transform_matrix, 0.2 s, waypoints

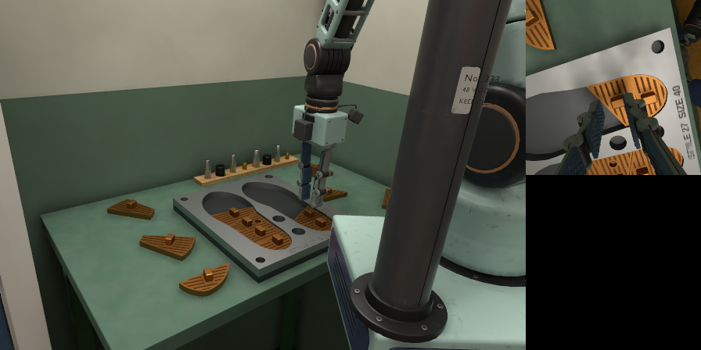R 373 150 926, 0 0 -100, -82 -57 0, 28. Base. Camera -376 280 1284, 92 -3 -39, -1 -100 5
matrix: 0.571 -0.821 0.003 0.373 -0.821 -0.571 0.000 0.150 0.002 -0.002 -1.000 0.926; gripper: 0.028
base: 0.000 0.000 0.000

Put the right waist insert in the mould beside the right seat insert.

matrix: 0.364 -0.931 0.003 0.413 -0.931 -0.364 -0.001 0.144 0.002 -0.002 -1.000 0.932
